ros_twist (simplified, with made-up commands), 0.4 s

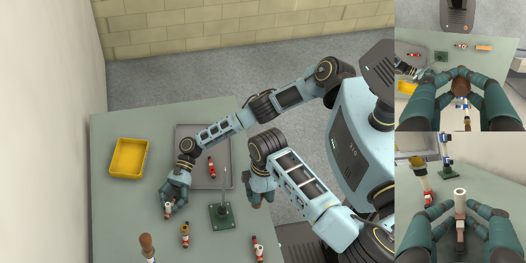R 603 -124 30, 47 81 -35, 87 -50 0, 20, tips 18 -18 131, 19 18 131, -19 18 131, -19 -18 131. L 379 73 395, 0 0 -100, -7 100 0, 0, tips 21 3 127, 19 -8 130, -19 -5 128, -19 6 129. Base. Camera 615 596 1403, -9 -60 -80, -99 17 -1

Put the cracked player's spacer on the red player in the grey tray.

right_twist: {linear: {x: 0.012, y: 0.021, z: 0.069}, angular: {x: 0.00, y: 0.00, z: 0.00}}
right_gripper: {position: 0.042}
right_thumb: {thumb_x: 0.000, thumb_y: -0.016, thumb_z: 0.000}
right_index: {index_x: 0.000, index_y: 0.014, index_z: 0.000}
right_middle: {middle_x: 0.000, middle_y: 0.016, middle_z: -0.001}
right_ring: {ring_x: 0.000, ring_y: -0.016, ring_z: -0.001}
left_twist: {linear: {x: 0.000, y: 0.000, z: 0.000}, angular: {x: 0.00, y: 0.00, z: 0.00}}
left_gripper: {position: 0.000}
left_thumb: {thumb_x: 0.000, thumb_y: 0.000, thumb_z: 0.000}
left_index: {index_x: 0.000, index_y: 0.000, index_z: 0.000}
left_middle: {middle_x: 0.000, middle_y: 0.000, middle_z: 0.000}
left_ring: {ring_x: 0.000, ring_y: 0.000, ring_z: 0.000}
cmd_vel: {linear: {x: 0.000, y: 0.000}, angular: {z: 0.000}}
